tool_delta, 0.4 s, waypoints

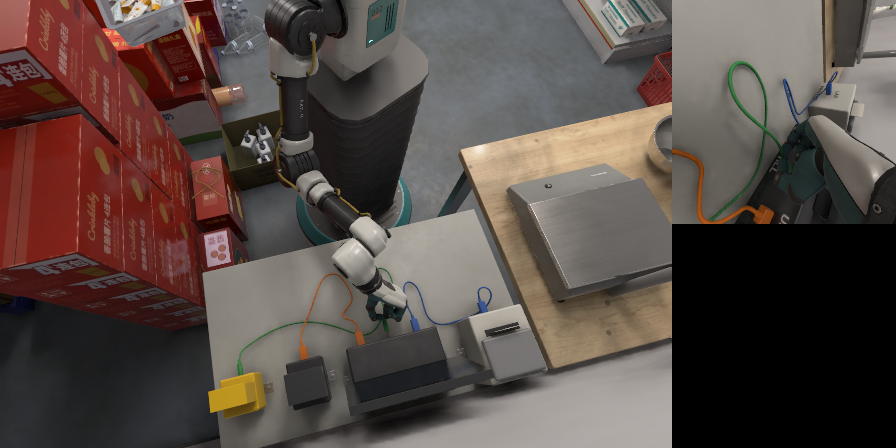R 95 954 120, -7 73 -68, 96 25 16, 0, tips 17 36 107, 19 54 108, 7 44 65, -10 42 58, -21 41 52. Base. Camera 1844, -2 93 37, 100 3 0

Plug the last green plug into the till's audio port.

R494500505500500499500t501504498i501496498m500500500r500500500l500500500 B500500500
